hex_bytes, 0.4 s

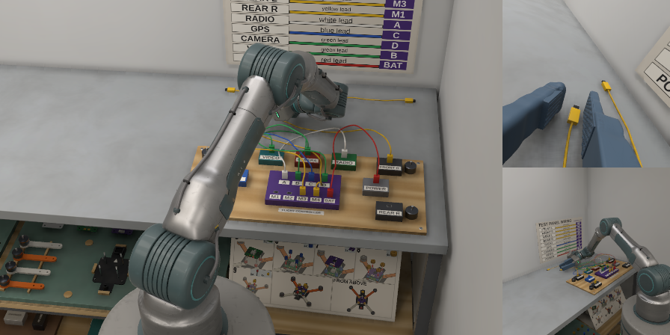R -31 1154 1614, -77 36 52, 52 -11 85, 27. Base. Camera 1964, -2 65 76, 100 3 0

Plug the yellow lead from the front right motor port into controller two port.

7777E68337EA800814C74800800800
